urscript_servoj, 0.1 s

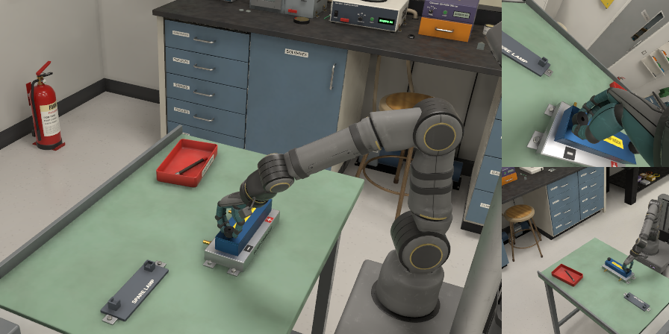R joints -23 -2 -4 123 -38 36 64, 454 81 84, -2 1 -100, 95 -32 -2, 17, tips 14 25 104, 18 56 105, 3 53 105. Torso joints 467. Base. Camera 43 1015 842, 32 -80 -50, -92 -40 5
servoj([-0.3993, -0.0399, -0.0695, 2.1397, -0.6576, 0.6237, 1.1209])
rq_move(202)
set_thumb([0.014, 0.025, 0.104])
set_index([0.018, 0.056, 0.105])
set_middle([0.003, 0.053, 0.105])
set_torso([0.467])
set_base([0.000, 0.000, 0.0000])

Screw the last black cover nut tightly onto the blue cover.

servoj([-0.4557, 0.1645, -0.0002, 1.9030, -0.7262, 1.1173, 1.8040])
rq_move(249)
set_thumb([0.015, 0.039, 0.099])
set_index([0.017, 0.044, 0.102])
set_middle([0.004, 0.049, 0.103])
set_base([0.000, 0.000, -0.0002])
